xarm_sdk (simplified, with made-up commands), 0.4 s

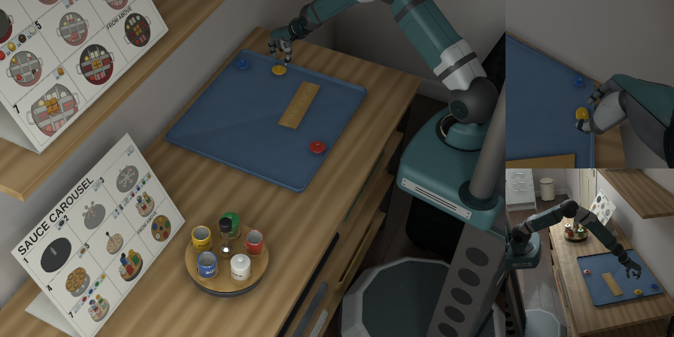R 718 -135 102, 0 0 -100, 97 -22 0, 24, tips 16 20 125, 15 73 126, 7 43 74. Base. Camera -294 1330 1473, 42 -55 -73, -79 -61 0
arm.set_servo_cartesian([718.2, -134.6, 102.4, -179.8, 0.0, 77.1])
arm.set_gripper_position(209)
arm.move_thumb(15.6, 19.8, 124.6)
arm.move_index(15.4, 73.5, 125.6)
arm.move_middle(6.6, 43.3, 73.9)
base.move(0.0, 0.0, 0.0)

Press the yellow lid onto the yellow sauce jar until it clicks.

arm.set_servo_cartesian([749.6, -177.7, 65.7, -180.2, 0.3, 74.6])
arm.set_gripper_position(212)
arm.move_thumb(15.7, 19.9, 124.6)
arm.move_index(15.3, 73.3, 125.6)
arm.move_middle(6.6, 43.4, 73.2)
